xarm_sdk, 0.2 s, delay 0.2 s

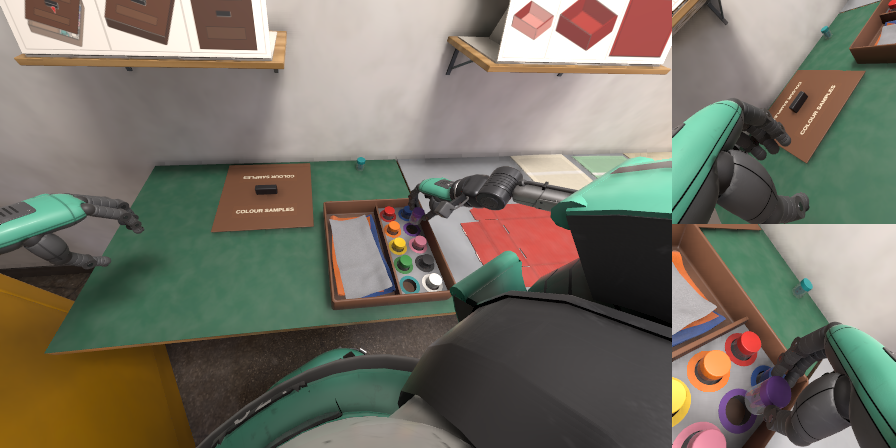R 333 -461 100, 7 -7 -99, 100 -2 8, 25, tips 15 26 124, 23 66 125, 7 65 126, -10 43 56, -22 42 51. L 455 163 228, 13 -20 -97, -54 81 -24, 50, tips 15 -14 124, 21 -79 126, 4 -79 125, -13 -79 122, -28 -82 109. Base. Head -30 48. Camera 108 -39 560, 51 -33 -79, -50 -87 5
right.set_servo_cartesian([332.6, -460.6, 99.8, 175.6, 3.8, 88.3])
right.set_gripper_position(220)
right.move_thumb(14.7, 25.8, 124.0)
right.move_index(23.4, 66.4, 125.4)
right.move_middle(6.6, 64.9, 125.6)
right.move_ring(-9.7, 43.3, 55.7)
right.move_little(-22.0, 41.7, 51.0)
left.set_servo_cartesian([454.8, 162.8, 227.6, -166.2, -0.1, -146.6])
left.set_gripper_position(444)
left.move_thumb(14.6, -14.2, 124.2)
left.move_index(20.7, -79.4, 125.6)
left.move_middle(3.7, -79.1, 125.3)
left.move_ring(-12.9, -79.5, 122.0)
left.move_little(-27.8, -81.5, 109.3)
base.move(0.0, 0.0, 0.0)
head.move(-29.9, 48.0)

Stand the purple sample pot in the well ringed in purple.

right.set_servo_cartesian([327.1, -458.1, 78.5, 175.7, 3.8, 88.3])
right.set_gripper_position(91)
right.move_thumb(15.9, 36.6, 121.4)
right.move_index(22.7, 61.8, 124.3)
right.move_middle(6.5, 59.7, 124.0)
right.move_ring(-9.8, 43.5, 55.5)
right.move_little(-21.3, 40.9, 51.8)
left.set_servo_cartesian([454.8, 162.7, 227.3, -166.3, -0.1, -146.6])
left.set_gripper_position(446)
left.move_thumb(14.7, -13.9, 124.2)
left.move_index(20.7, -79.6, 125.6)
left.move_middle(3.7, -79.2, 125.3)
left.move_ring(-12.9, -79.6, 122.0)
left.move_little(-27.7, -81.7, 109.3)
base.move(0.0, 0.1, 0.0)
head.move(-29.8, 48.0)
